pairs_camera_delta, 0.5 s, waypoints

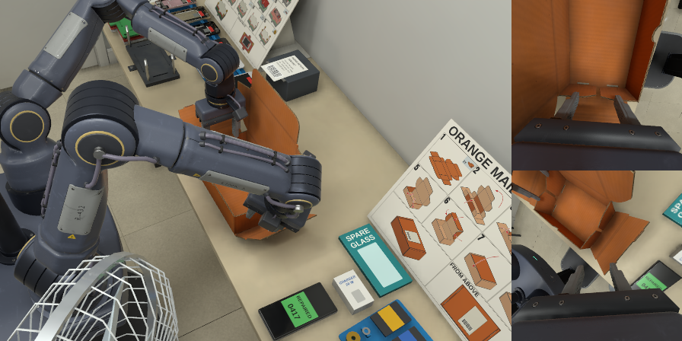R 16 96 996, -24 35 91, 88 47 5, 48. L -85 -84 1249, -3 65 76, -88 34 -33, 66. Base. Camera 977, 3 -65 -76

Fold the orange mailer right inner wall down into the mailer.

R: position x=+65 y=+54 z=+14 rotation rx=+3.3 ry=+3.5 rz=+34.5 | L: position x=-1 y=+3 z=+4 rotation rx=-0.3 ry=+0.0 rz=+0.1 grip=+1 | base forward=+0 left=+0 turn_left=+0.0
